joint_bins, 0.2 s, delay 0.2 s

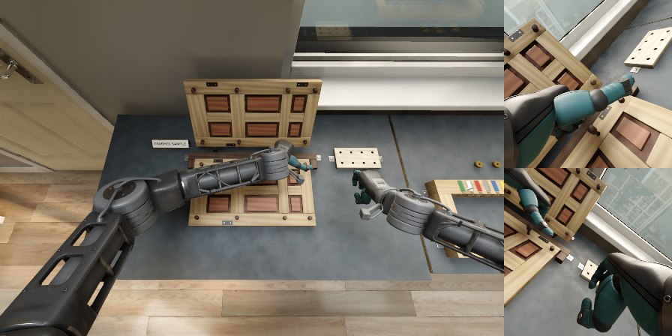R joints 60 85 -101 129 18 -45 78, 400 -334 110, 0 0 -100, 100 0 0, 10, tips 18 29 106, 18 65 107, 7 44 74, -10 40 66. L joints 54 8 -87 79 23 -60 61, 522 -112 64, 1 1 -100, -92 39 0, 0, tips 109 -41 66, 20 -42 64, 5 -40 64, -10 -38 58. Torso joints 428. Base. Head 0 69. Camera 216 0 786, 36 0 -93, 0 -100 0

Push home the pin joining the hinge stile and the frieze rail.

128 128 128 128 128 128 128 28 128 128 128 128 128 128 128 128 128 128 128 128 123 129 126 132 121 127 134 0 128 128 128 128 128 128 128 128 128 128 128 128 128 128 128 128 128 128
